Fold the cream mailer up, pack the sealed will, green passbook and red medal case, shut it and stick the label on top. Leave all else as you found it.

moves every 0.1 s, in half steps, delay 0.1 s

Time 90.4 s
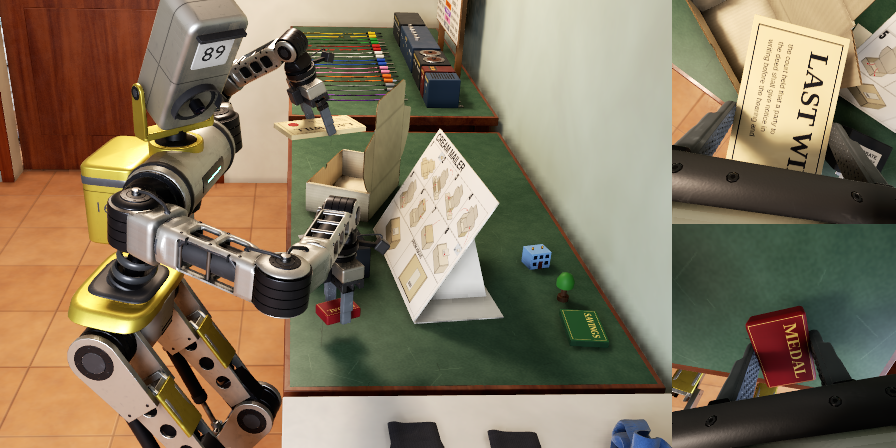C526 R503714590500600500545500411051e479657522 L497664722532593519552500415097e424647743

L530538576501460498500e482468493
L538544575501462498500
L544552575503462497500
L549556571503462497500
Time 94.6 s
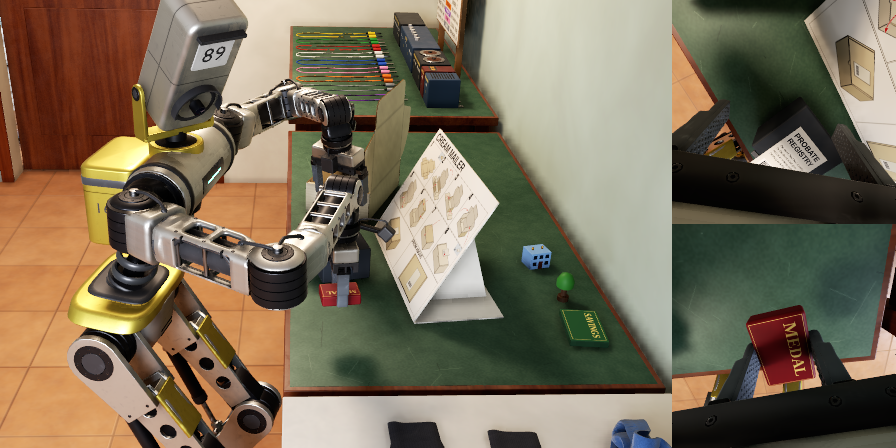C526 R504702587500600500513500401051e477652520 L511690674512598516580500440110e486653729

Re500502500 L587484438523506483500e587460417
L564488460516504487500e553468445
hold
hold
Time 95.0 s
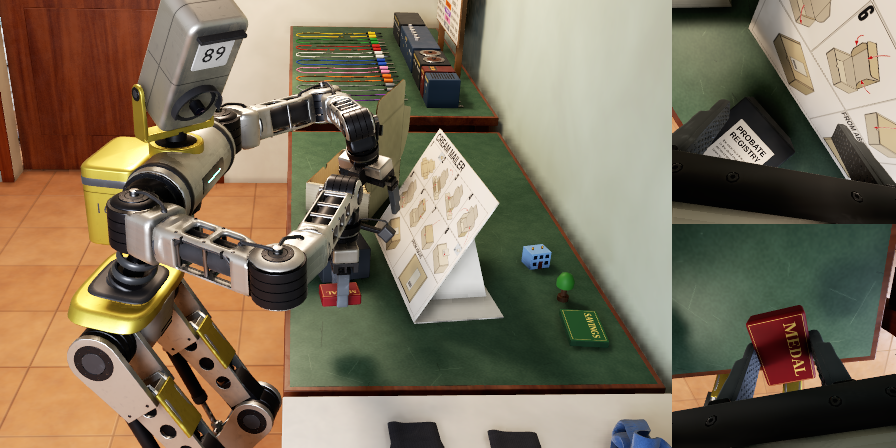C526 R504702587500600500513500401051e477652520 L526688663522593528578501438110e498647717

hold
L501500498
B500500497
B500500491
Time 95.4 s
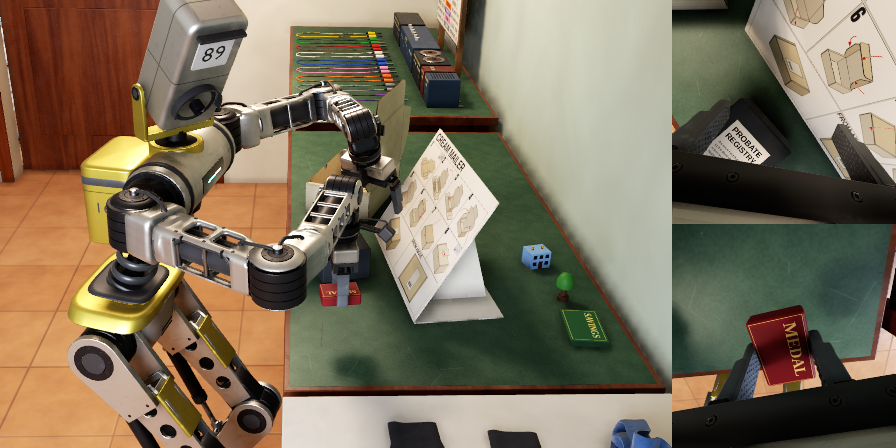C526 R504702587500600500513500401051e477652519 L526688663522593528578500438110e498647717

B501500482
B501500474
R501500498 B501500467
B502500460
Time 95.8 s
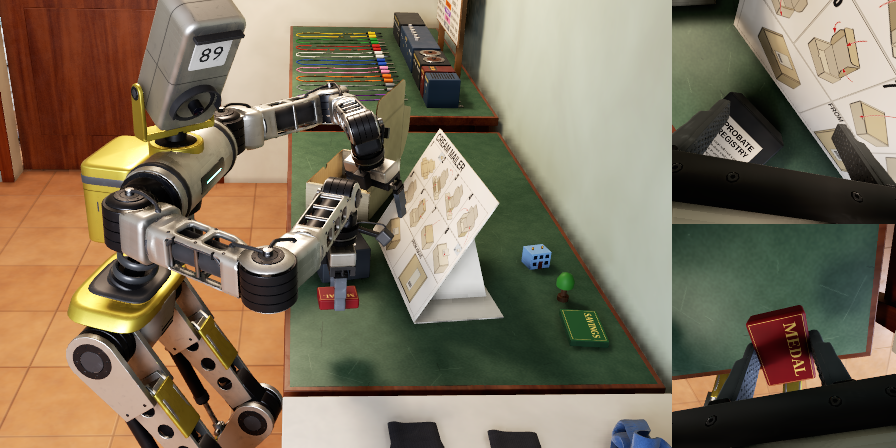C526 R502702581500600500507500400051e470652515 L529688656524593526574500433110e505647711

B502500452
L501502498 B502500445
R498500499 B502500440
B503500435
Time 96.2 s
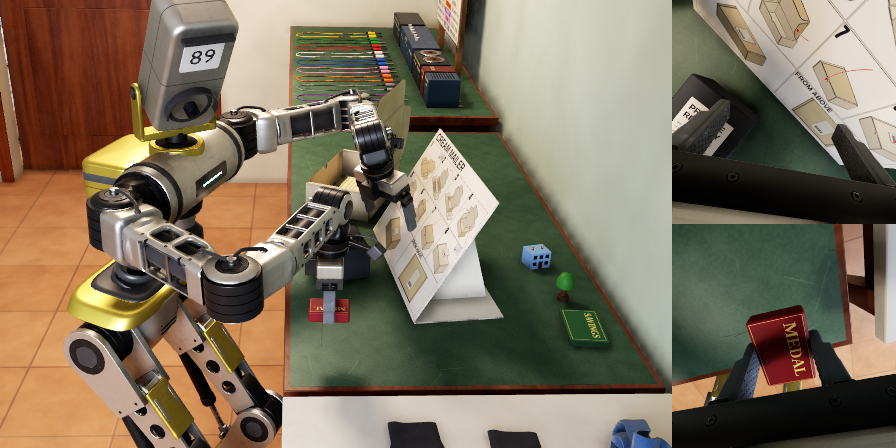C526 R496702569500600500493500400051e454652508 L534688639527593523564500423110e520647695

L501500498 B503500430
B503500425
R498498499 B503499421
B503499419
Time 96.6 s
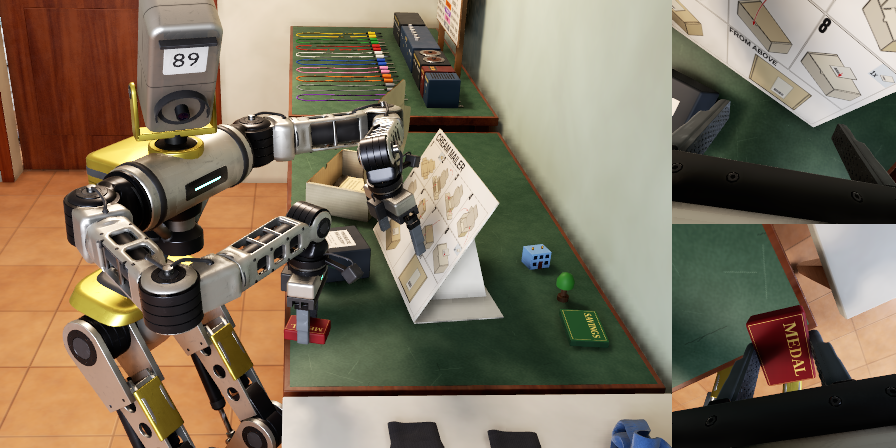C526 R485702552500600500472500404051e430652501 L537688613531594517546500411110e535647670

R500498500500502500500 B503500417
R500500500 B504500416
B504500415
B503500415
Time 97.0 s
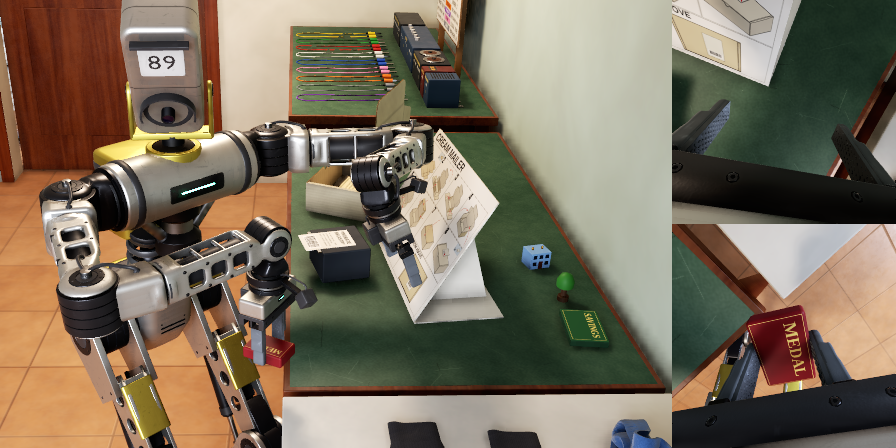C526 R468702537500600500448500415051e402652501 L533688583534594508523500403110e545647638

B503500416
B503500418
B503500421
B503499425
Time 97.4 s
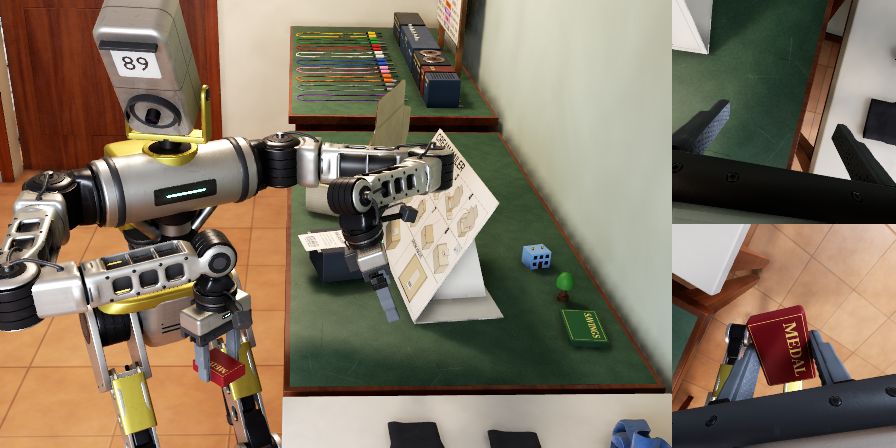C526 R447702526500600500429500430051e375652508 L522688554535594500498500400110e548647606

B503499429
B503500433
B503500438
B502500444
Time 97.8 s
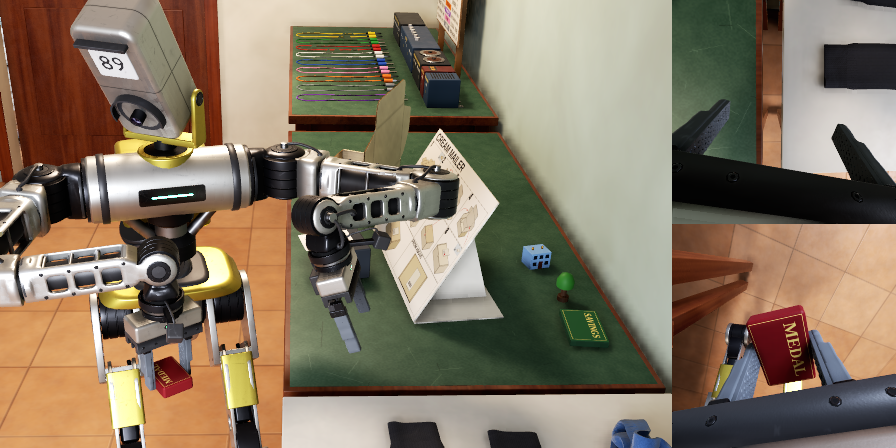C526 R428702521500600500416500446051e354652518 L507688533535593492477500403110e543647579

B502500451
R503498501 L501500502 B502500458
B501500465
B501500472
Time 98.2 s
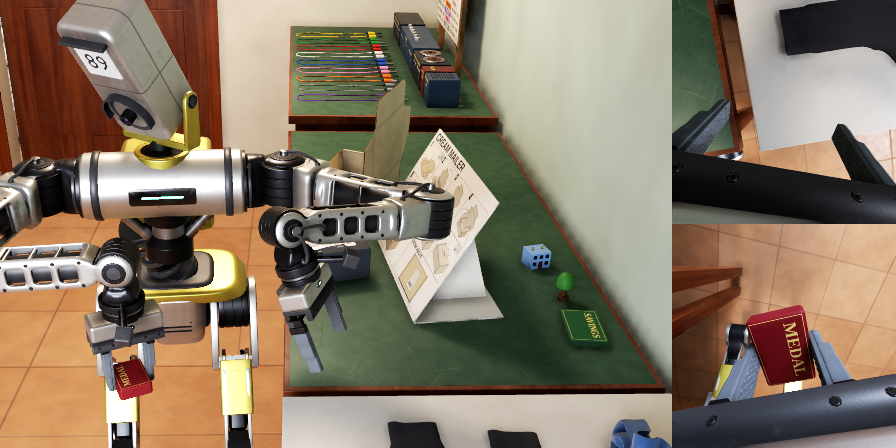C526 R416702520500600500409500458051e343652526 L495688521533593487464500407110e538647563

L501498502 B501500480
B501500488
R502500499500498500500
L501500502
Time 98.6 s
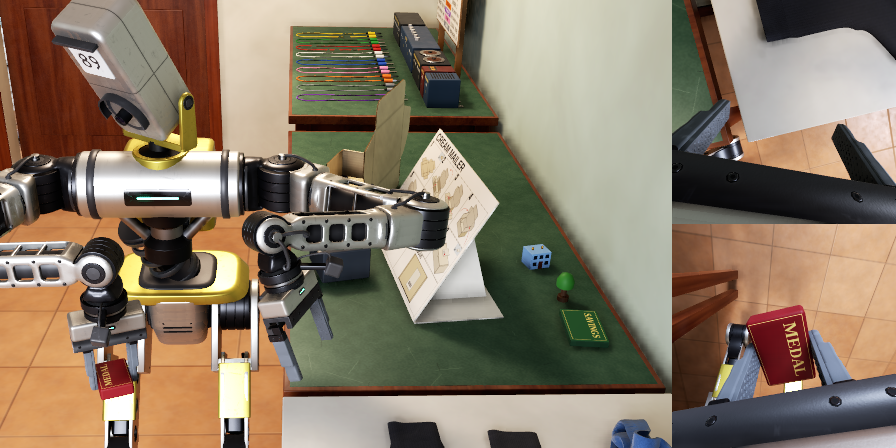C526 R411702520500600500407500463051e339652529 L490688517532593486459500409110e536647558

hold
hold
hold
L544506513500488503500e526490540
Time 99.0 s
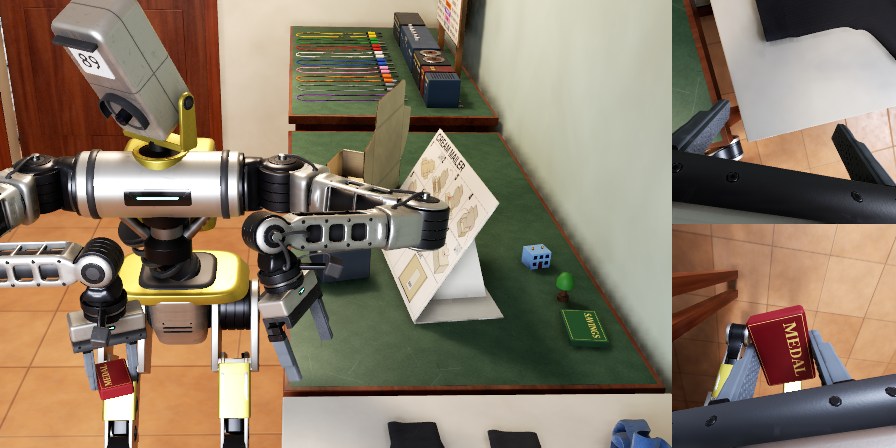C526 R411702520500600500407500462051e339652529 L490688518532593486459500409110e536647558

L587510527501474504500e552492581
L607512535500468507500e554504599
L605514534500470507500e544510598
L605514534502470506500
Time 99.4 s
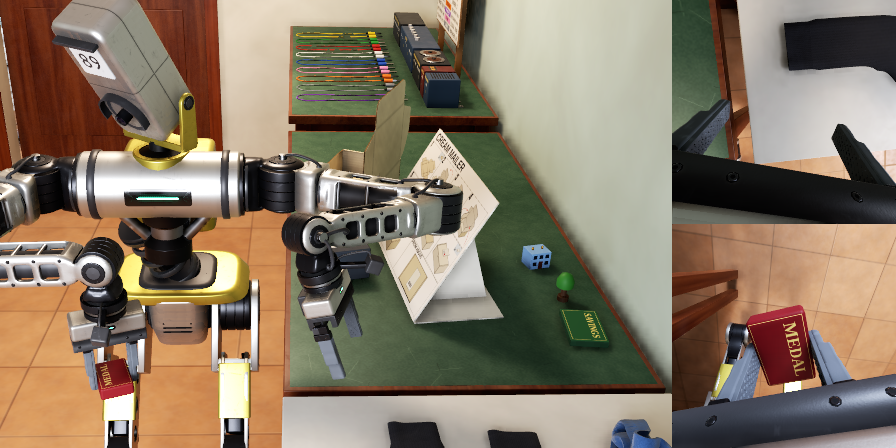C526 R411702520500600500407500462051e339652529 L511690524530595492478499402110e546647577

L605512534502470506500
L603512535501470504500
L604512537501470504500
L604512540501468502500
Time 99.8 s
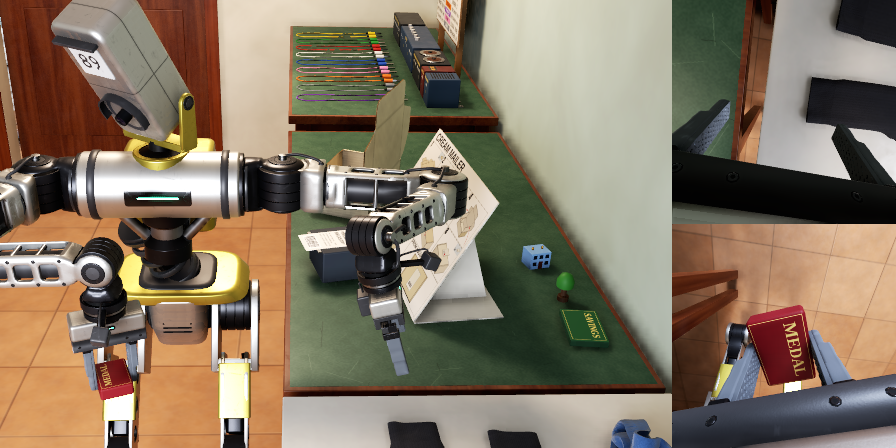C526 R411702520500600500407500462051e339652529 L533693532527596500501499400110e550649596

L603514543502468499500
L600514545503470498500
L599514551505470497500
L598514553505470494500
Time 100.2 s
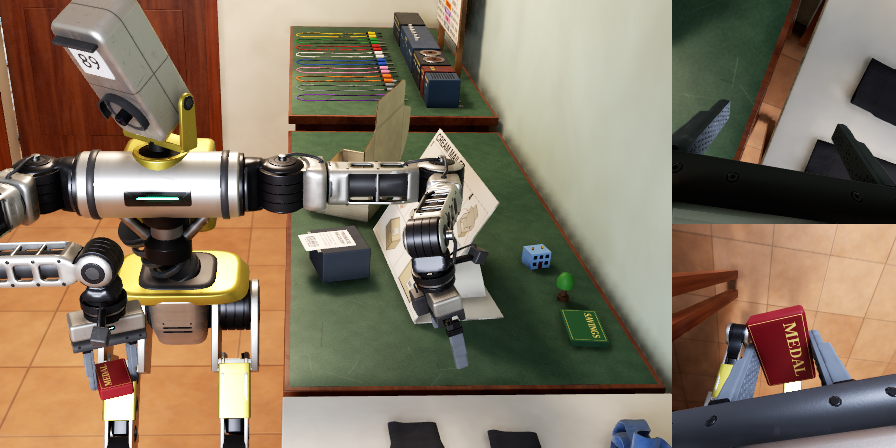C526 R411702520500600500407500462051e339652529 L554696541527596508523501403110e551649608

L597514554505472494500
L594512558506472491500
L594512561508472490500
L594514564508472487500
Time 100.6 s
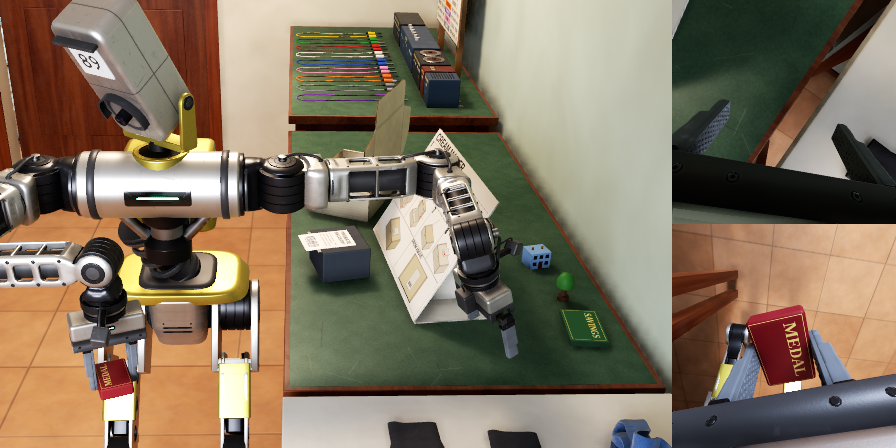C526 R411702520500600500407500462051e339652529 L575699554530594518544504410110e550649615

L590514566510472486500
L590514569511472485500e499502513
L590514569511472485500e499504506
L590514566509472484500e500500497
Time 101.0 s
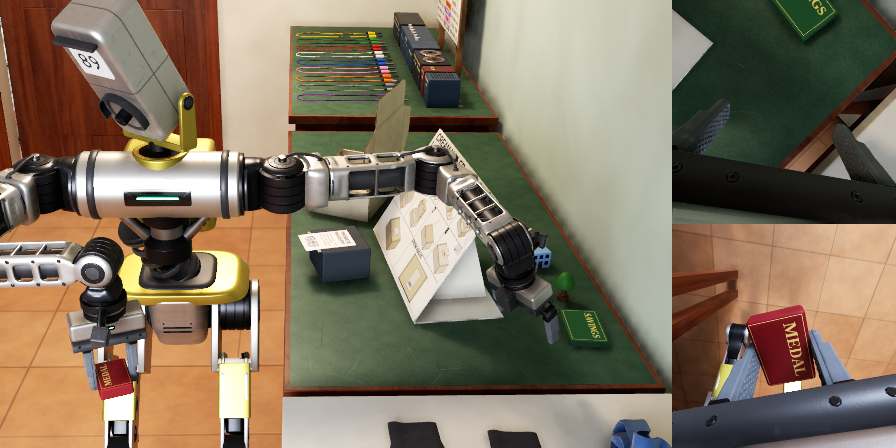C526 R411702520500600500407500462051e339652529 L595702568534589532562505422110e549649618

L589512567509472484500e503500490
L589512567510472486500
L589514567510472486500
L587514566511472485500
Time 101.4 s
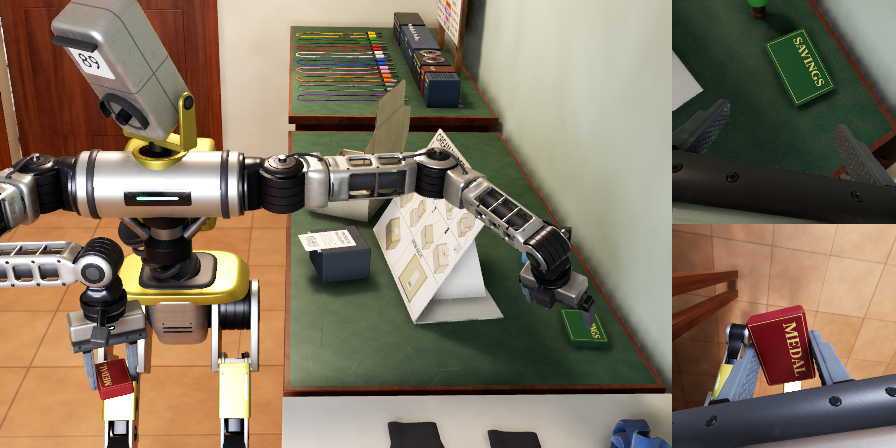C526 R411702520500600500407500462051e339652529 L614705583534582545578503437110e550649614

L581512560510476486500
L552506537506486491500
L519502513
hold
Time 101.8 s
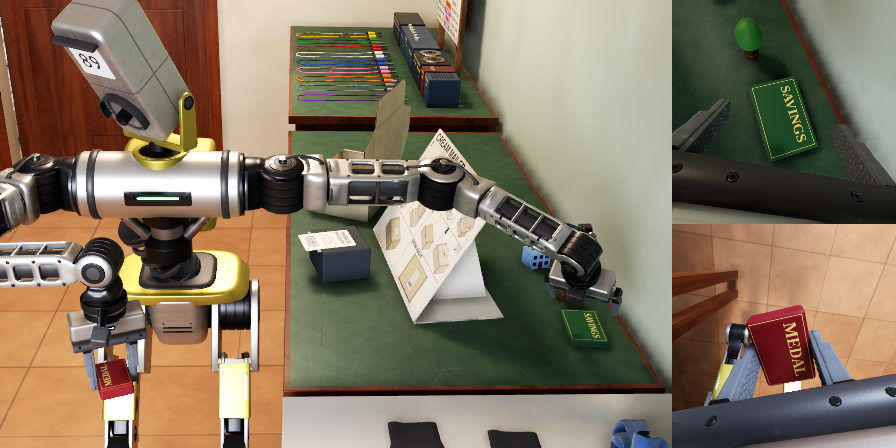C526 R411702520500600500407500462051e339652529 L625706592533578553585501447110e551650606

hold
hold
hold
L509530506500498500500
L519558513
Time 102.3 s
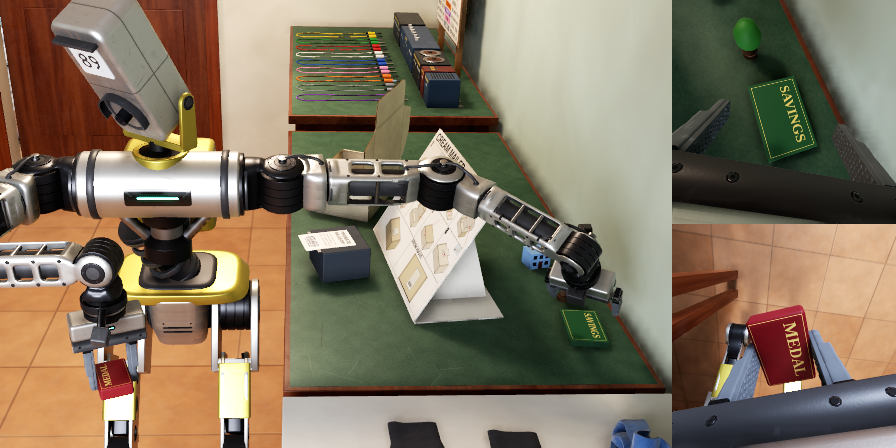C526 R411702520500600500407500462051e339652529 L625707592533578553585500447110e551651605

L520568518
L514558517499500498500
L509544513
L506532508
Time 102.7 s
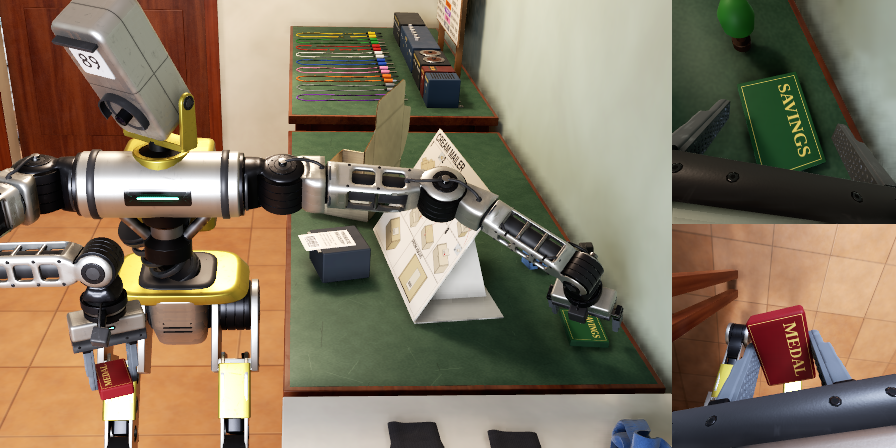C526 R411702520500600500407500462051e339652529 L629720596533578554585500447110e551654598

L503518505
hold
hold
hold
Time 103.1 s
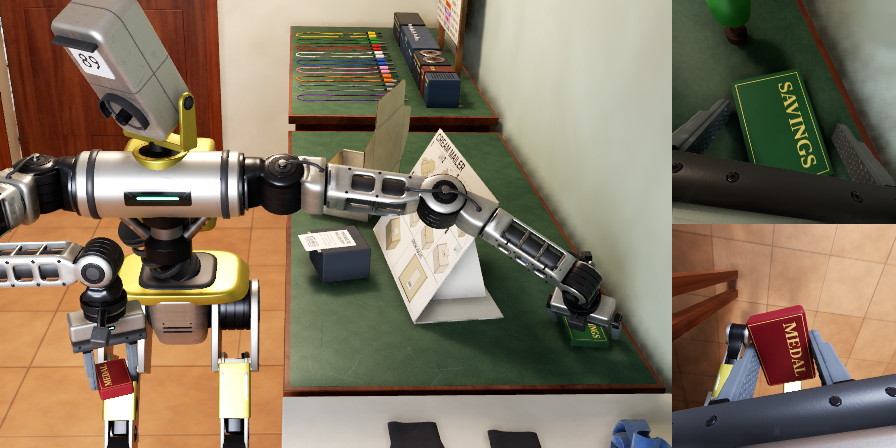C526 R411702520500600500407500462051e339652529 L629723597533578553585500447110e550655597

L500500500500500500460
L500500500500500500460
L500500500500500500464
hold
hold
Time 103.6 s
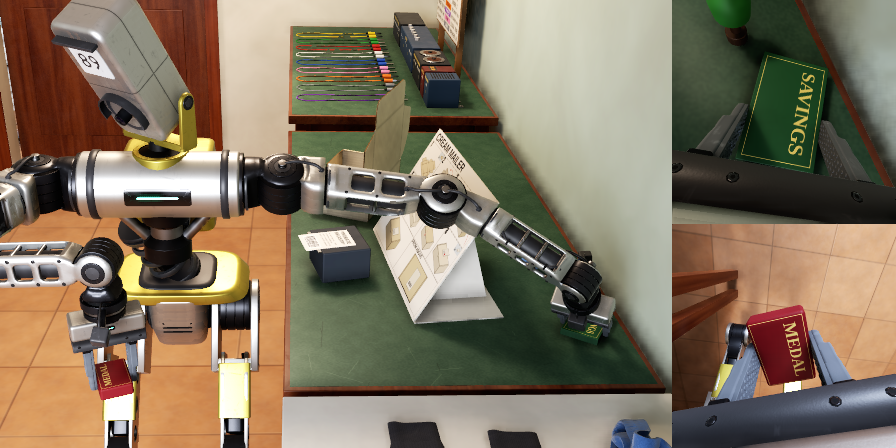C526 R411702520500600500407500462051e339652529 L629723597533578553585500447074e550655597

hold
L499480498
L498444497
L481426484498504501500
L455438460498510504500
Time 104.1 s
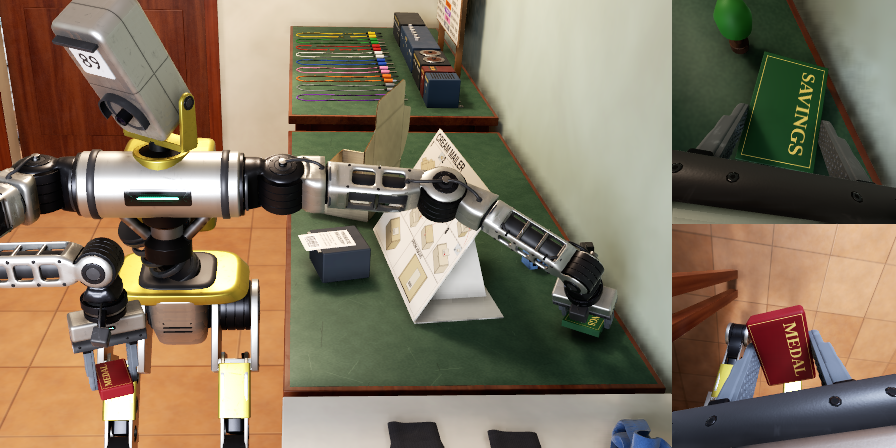C526 R411702520500600500407500462051e339652529 L628714595533578552584500446074e551651604

L435458438495516503500
L424474429493518505500
L417484426493520507500e499498533
L412488427494522509500e498504521
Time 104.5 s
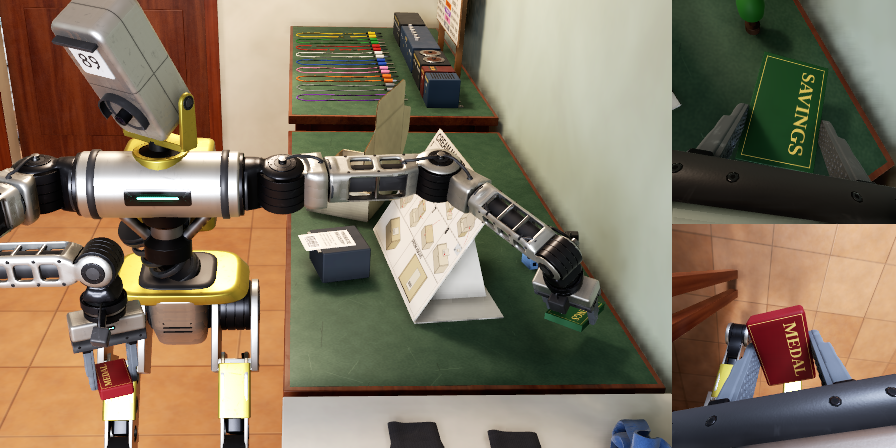C526 R411702520500600500407500462051e339652529 L612707581537582544577500436074e550649614

L411490428492524510500
L407490430494526512500
L406490432492526513500
L404490433493528515500
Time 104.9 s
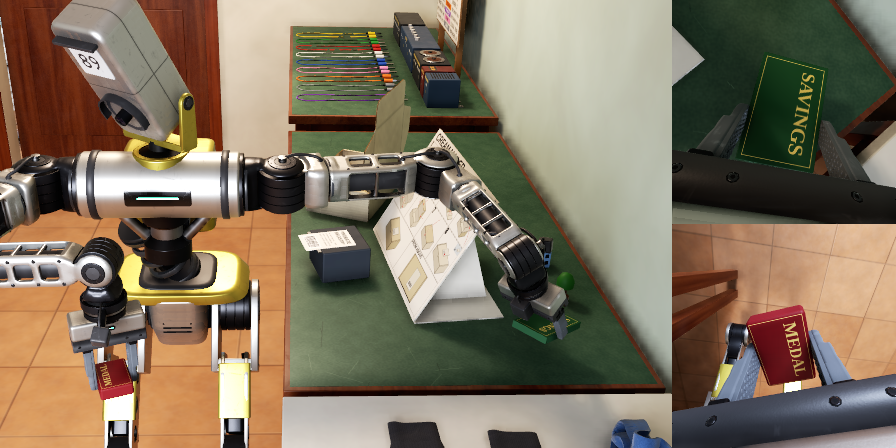C526 R411702520500600500407500462051e339652529 L593705566538586533563501422074e550649616

L405490434493528515500
L403490434492528513500
L402488437494526512500
L400488438494524512500
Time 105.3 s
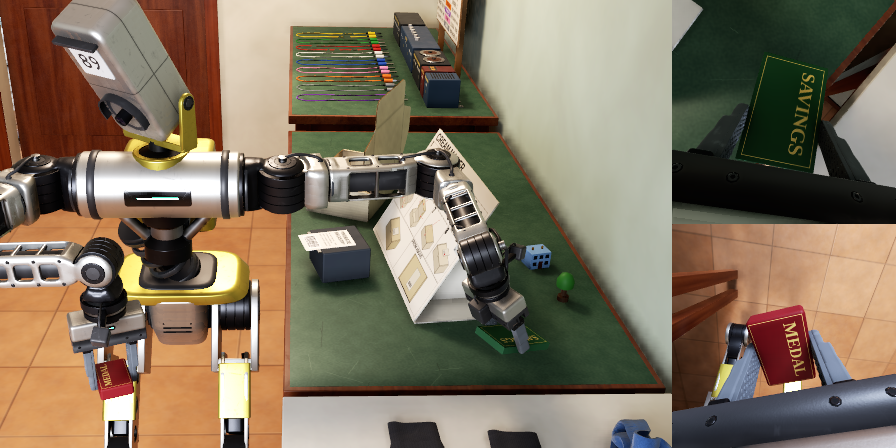C526 R411702520500600500407500462051e339652529 L573702552536591520546501411074e550649613

R494500502 L400488441494524509500
R485498506500504500500 L401488445495524506500
R479498508500506500500 L400488448498522504500
R477498509500504500500 L398488452500520503500
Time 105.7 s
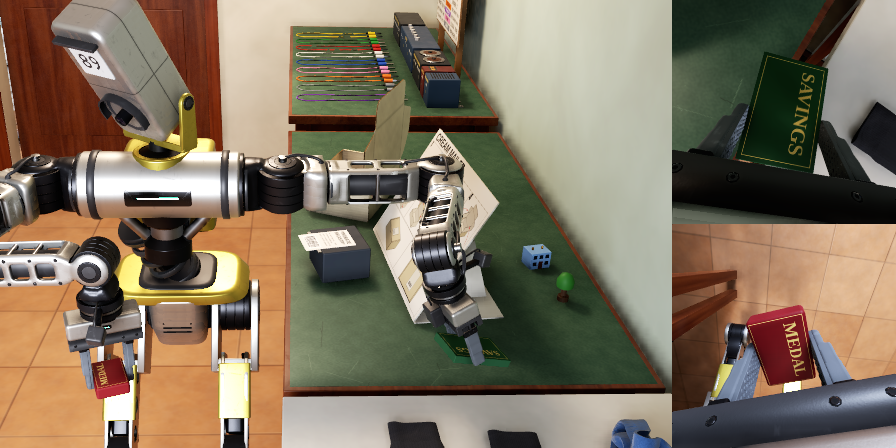C526 R408701521500600500407500464051e337652530 L552700540534593511530500405074e551650604

R477500509500504500500 L397488455498518501500
R475500510500506500500 L398486459497516500500e496500427
R475498510500506500500e487498506 L398486462499516498500e487496419
R477498509501506502500e478500510 L396486463499514496500e480496409
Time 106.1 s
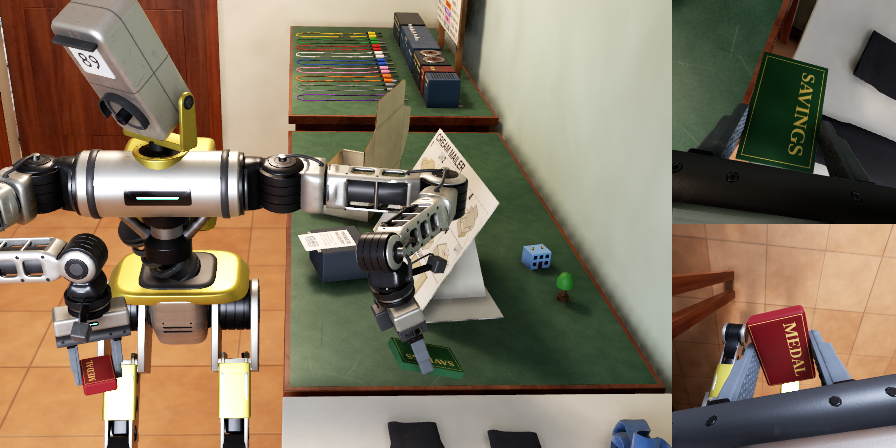C526 R403701523500600500405500468051e332651532 L530697531536593506518499402074e549650589

R477498509 L395488466501514494500e473500402
R476498507500504500500 L397488467501512494500e462496397
R477498509500506500500e484498509 L397488467501512494500e453480398
R475500510500506500500 L395486466500514493500e443462401
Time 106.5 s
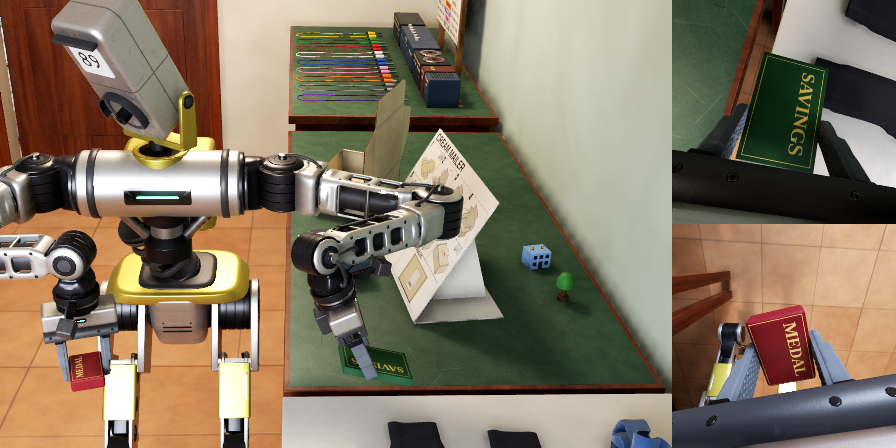C526 R398701525500600500404500472051e327651535 L508694524541591503509499400074e542648567

R475500510500506500500 L395484466500514493500e432446406
R476498507500506500500 L394484467501512494500e419432412
R477498509500504500500 L397486467501512494500e409430422
R477498509500504500500 L395486466501514494500e399430432
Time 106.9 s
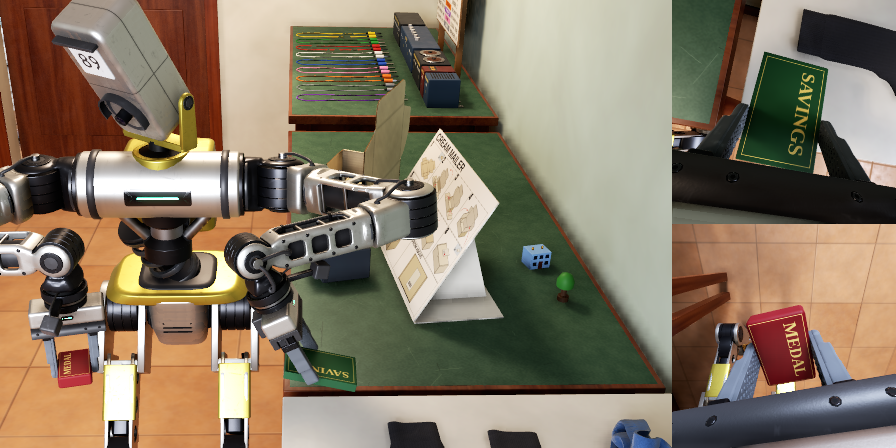C526 R393701527500600500403500475051e322651538 L485691517546589499499500400074e525635548

R477498509500506500500 L395486466501514494500e391428445
R477498509500506500500 L395486466500512493500e381432456
R480498507 L418488474499510496500e406450473
L459494487499506498500e454476490
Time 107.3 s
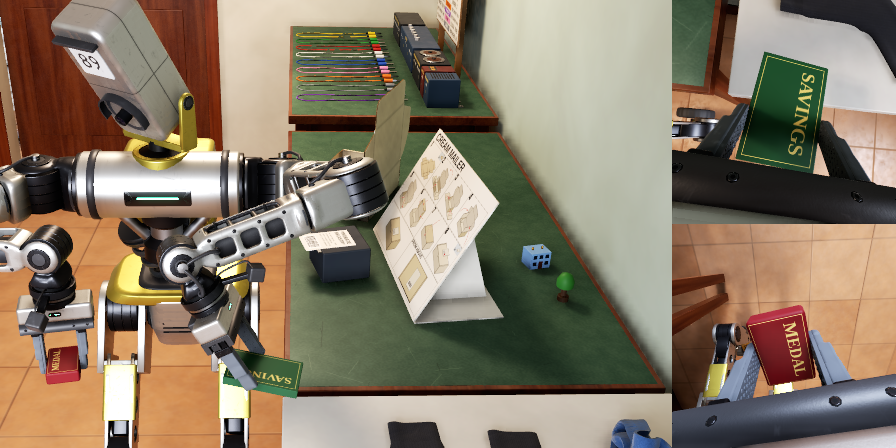C526 R388701528500600500402500479051e318651542 L465688510550586495490500400074e502622539

hold
hold
R500500500
B499500500
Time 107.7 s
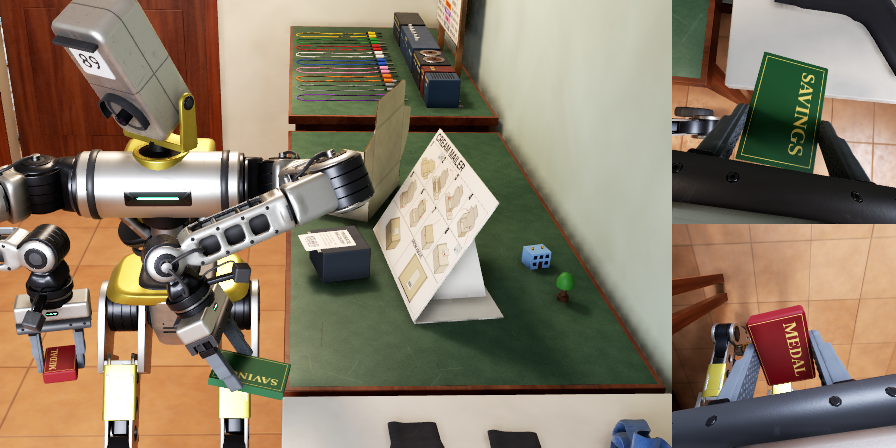C526 R388700528500600500402500479051e318651542 L464688510550587495489500401074e501621539

B494500501
B487500502
L500498503 B480500503
B473500504
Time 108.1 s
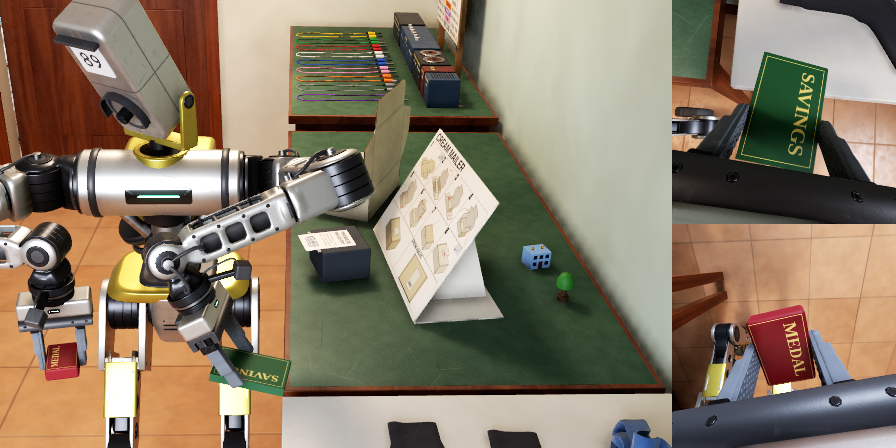C526 R388701533500600500402500478051e318651546 L464688515550587495490500401074e501621544

B467500505
B461500506
B455500507
B450499508
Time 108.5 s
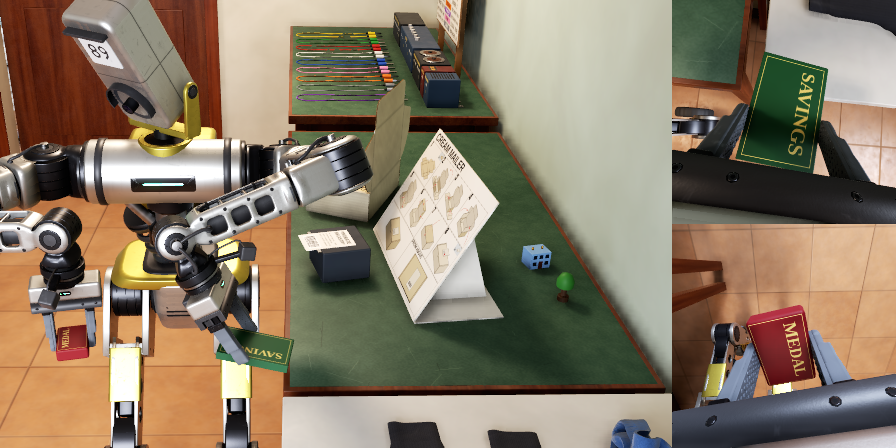C526 R389701549500600500403500477051e318651560 L465688532550587496492500400074e502621561

B445499509
B441499509
B436500510
B433500510
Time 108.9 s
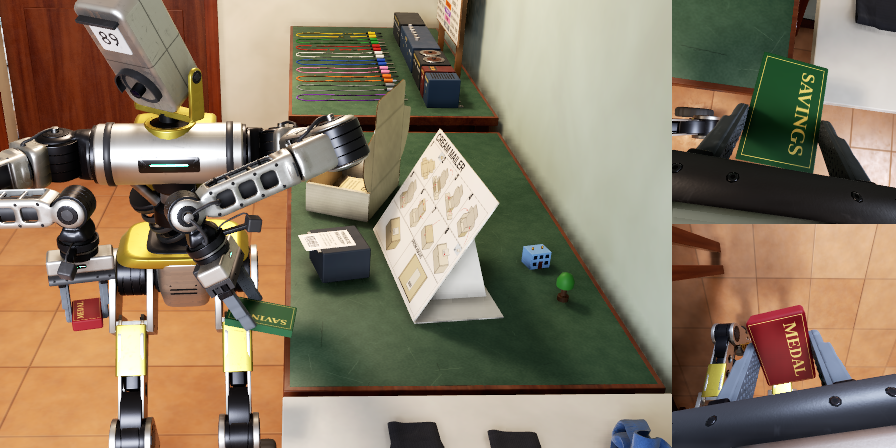C526 R390701573500600500403500474051e319651583 L466688558550587497494500400074e502621589

B431499511
B429499511
B427499511
B426499511
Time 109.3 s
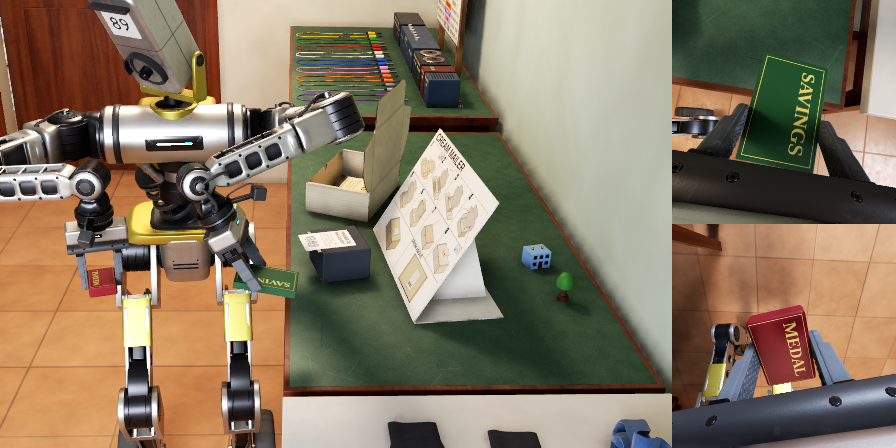C526 R389701602500600500404500471051e318651610 L466688590550587499498500400074e501621622

B426499512
B426500512
B427500511
B429499511
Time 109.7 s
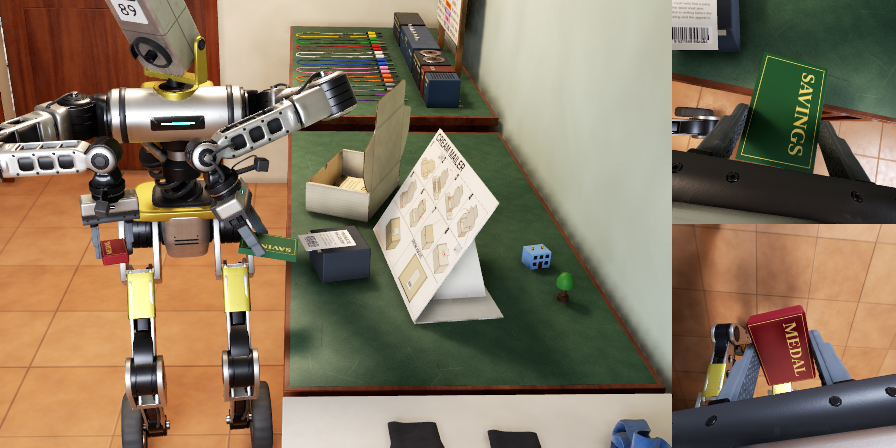C526 R389701633500600500405500468051e317651638 L466688623550587500501500400074e499621656

B431499510
B434499510
B438500510
B442500509
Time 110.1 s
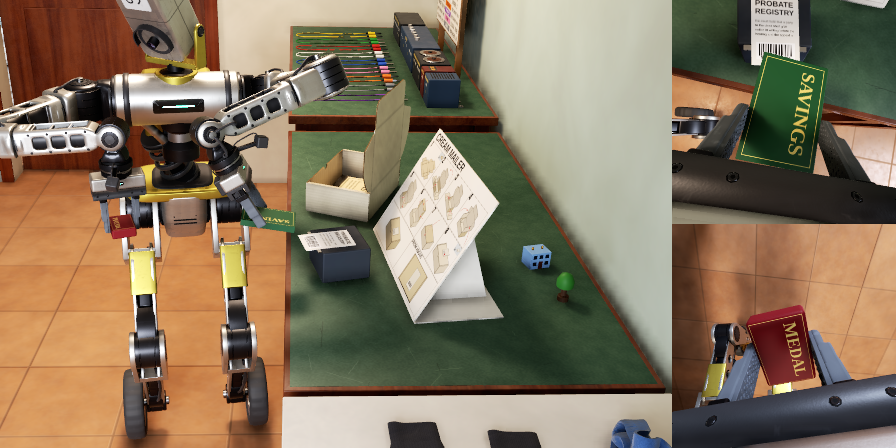C526 R386700660500600500406500465051e315651663 L464688653550587502504500400074e496621687

B446500508
B451499507
B457499507
B463500506
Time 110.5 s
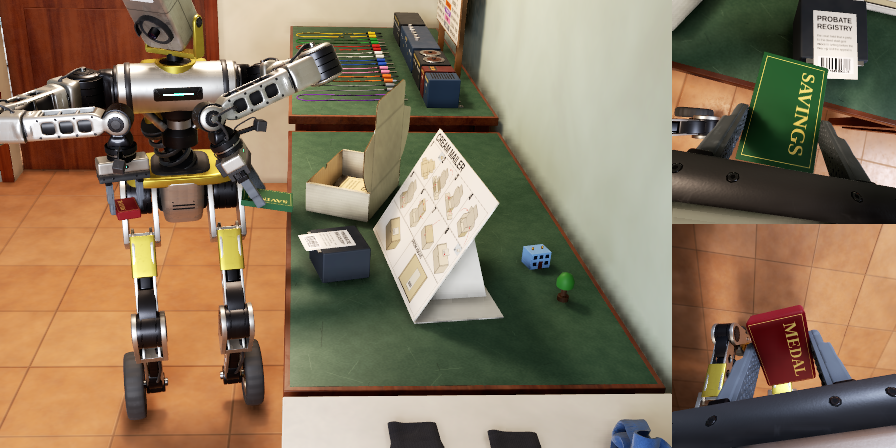C526 R384700681500600500407500463051e312651682 L462688675550587503506500400074e493621710

B469500505
B475500504
B482500503
B489500502
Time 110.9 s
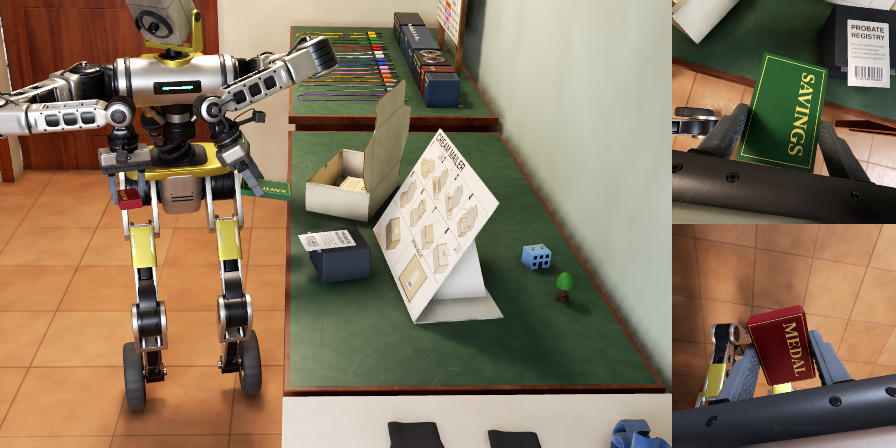C526 R383700692500600500408500461051e311651692 L461688687550587504508500400074e492621722

hold
B499500505
B500500514
B500500526
